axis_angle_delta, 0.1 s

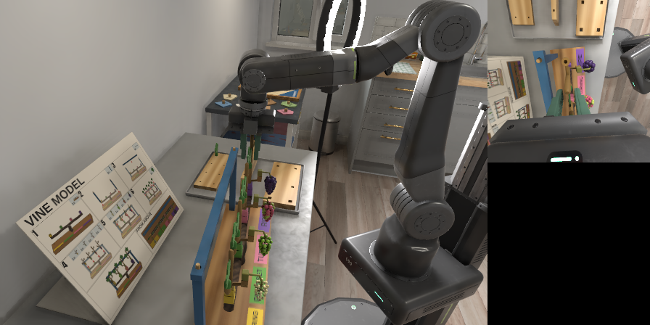R 437 -244 279, 0 0 -100, -88 48 0, 22. Base. Camera 742 434 692, -34 -79 -51, -93 37 4

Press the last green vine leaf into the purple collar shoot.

position: 0.0 0.0 1.8
base: 0.0 0.0 0.0
